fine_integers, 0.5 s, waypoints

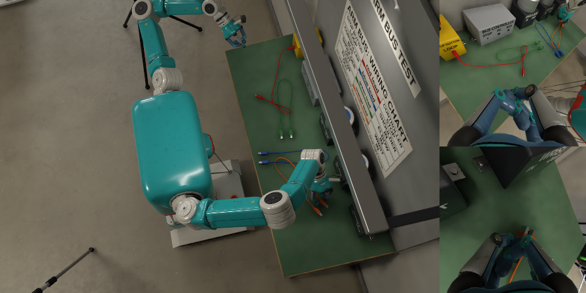R 545 -294 32, 16 -56 -81, -96 -29 1, 7, tips 0 9 110, -17 0 75, 0 29 125, 12 0 97. L 387 363 186, 42 -60 -68, 2 -74 67, 22, tips 0 -6 112, -17 0 76, 0 -41 123, 12 0 97. Base. Camera 258 -585 1577, -4 37 -93, 97 -21 -12
54517,-29404,3169,21542,-15850,6861,727,0,860,11044,-1704,0,7539,0,2928,12485,1232,0,9659,38739,36341,18607,23605,2247,5174,2160,0,-639,11216,-1695,0,7556,0,-4139,12290,1237,0,9698,0,0,0

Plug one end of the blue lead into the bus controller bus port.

51879,-26521,7657,22708,-14766,6666,0,0,2167,9700,-1722,0,7954,0,1711,12068,1442,0,9729,38714,36353,18612,23604,2246,5179,571,0,-1820,9838,-1715,0,7971,0,-4220,12257,1424,0,9733,64,4,-6
